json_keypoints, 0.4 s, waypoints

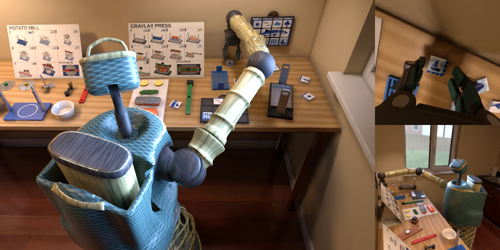R 954 -138 56, 0 0 -100, 45 -90 0, 62. Base. Camera -516 -501 997, 64 29 -71, 38 -92 -4
{"arm": {"points": [954.1, -137.6, 176.2, 935.6, -101.1, 56.1, 972.3, -174.9, 56.3]}, "base": [0.0, 0.0, 0.000]}

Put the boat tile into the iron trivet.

{"arm": {"points": [954.6, -138.3, 142.8, 936.5, -101.7, 22.7, 972.5, -175.8, 22.9]}}
